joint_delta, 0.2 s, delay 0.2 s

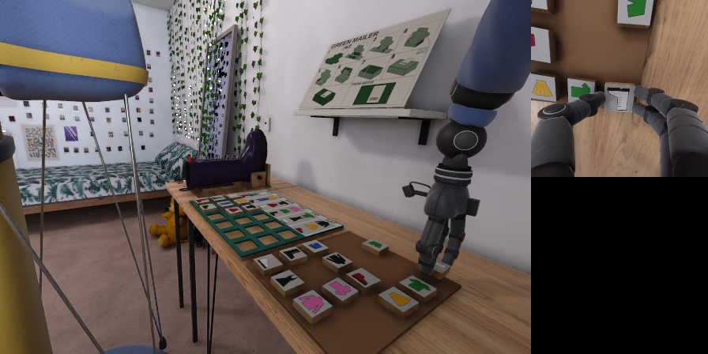R joints 75 74 -109 97 -56 -9 118, 585 -626 795, 1 0 -100, 99 -11 1, 44, tips 0 -34 176, 15 33 178, -15 32 178. Torso joints 851. Camera -17 -719 1083, 66 71 -23, 74 -68 4

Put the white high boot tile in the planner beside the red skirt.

R517492492602470451489485t500521494i500482495m500482495 T501
